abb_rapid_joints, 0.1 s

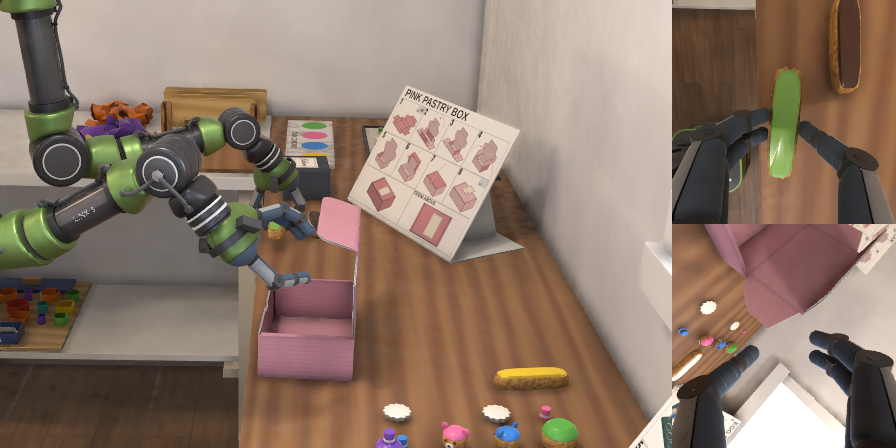R joints 12 -7 129 0 -82 -66, 559 -241 1109, 80 42 -42, -1 72 70, 53, tips 0 -36 146, 12 35 147, -12 35 147. L joints 19 -2 102 3 -58 150, 511 399 917, 3 29 -96, 100 -8 0, 28, tips 0 23 145, 12 -22 147, -12 -23 146. Torso joints 737. Base. Camera 555 -1640 1690, 4 93 -36, 100 -3 3
T_ROB_R: MoveAbsJ [12.4,-6.7,129.0,0.1,-82.5,-65.6], vmax, fine, tool0;
T_ROB_R: g_MoveTo 53.3;
T_ROB_R: Set_thumb [0.0,-35.6,145.9];
T_ROB_R: Set_index [11.5,35.0,146.7];
T_ROB_R: Set_middle [-11.5,34.5,146.6];
T_ROB_L: MoveAbsJ [18.6,-1.5,102.5,3.3,-57.7,149.6], vmax, fine, tool0;
T_ROB_L: g_MoveTo 27.9;
T_ROB_L: Set_thumb [0.0,22.5,145.1];
T_ROB_L: Set_index [11.5,-22.2,146.6];
T_ROB_L: Set_middle [-11.5,-22.8,146.4];
Set_torso [736.8];
Set_base [0.0,0.0,0.0];

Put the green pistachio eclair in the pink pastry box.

T_ROB_R: g_MoveTo 53.8;
T_ROB_R: Set_thumb [0.0,-35.9,146.0];
T_ROB_R: Set_index [11.5,35.3,146.7];
T_ROB_R: Set_middle [-11.5,34.7,146.5];
T_ROB_L: MoveAbsJ [13.6,-2.8,111.4,5.2,-65.4,144.7], vmax, fine, tool0;
T_ROB_L: g_MoveTo 13.0;
T_ROB_L: Set_thumb [0.0,17.7,143.7];
T_ROB_L: Set_index [11.5,-18.0,145.4];
T_ROB_L: Set_middle [-11.5,-19.0,145.6];
Set_base [0.1,-0.1,0.0];
